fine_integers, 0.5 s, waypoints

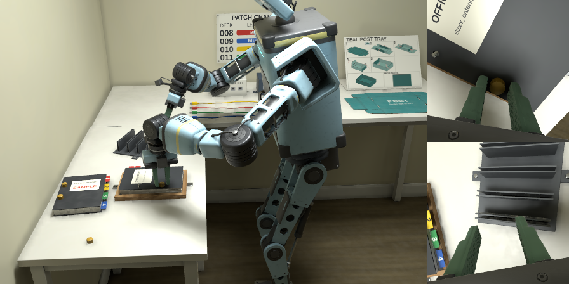R 486 -53 985, 41 17 -90, -5 -98 -21, 45. L 478 295 904, 0 -1 -100, -96 -28 0, 27. Base. Camera 317 1637 1692, -1 -90 -43, -100 3 -2
48556,-5286,98508,-28836,1310,-6044,4499,47790,29451,90401,25129,-18751,6,2739,0,0,0

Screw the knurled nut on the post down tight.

48556,-5284,98511,-28837,1310,-6044,4499,47794,29456,90393,31204,-3619,-31,2739,-5,7,1
